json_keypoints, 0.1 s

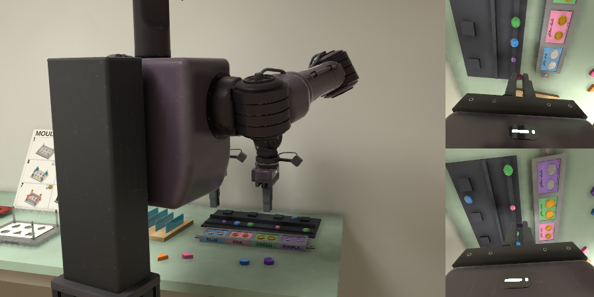R 518 -47 82, 1 0 -100, -98 -18 -1, 12. L 487 115 82, 0 -1 -100, -98 -18 0, 12. Base. Camera -696 -564 497, 86 47 -18, 48 -88 -1
{"right": {"points": [516.7, -46.7, 202.2, 533.3, -44.1, 82.3, 502.0, -49.8, 82.1]}, "left": {"points": [486.9, 115.6, 201.7, 471.3, 111.7, 81.7, 502.6, 117.5, 81.7]}, "base": [0.0, 0.0, 0.000]}

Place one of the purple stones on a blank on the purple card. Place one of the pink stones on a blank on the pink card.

{"right": {"points": [488.7, -86.6, 215.6, 498.5, -84.4, 95.6, 478.9, -88.3, 95.6]}, "left": {"points": [458.1, 68.4, 216.1, 448.2, 66.7, 96.1, 467.8, 70.6, 96.1]}}
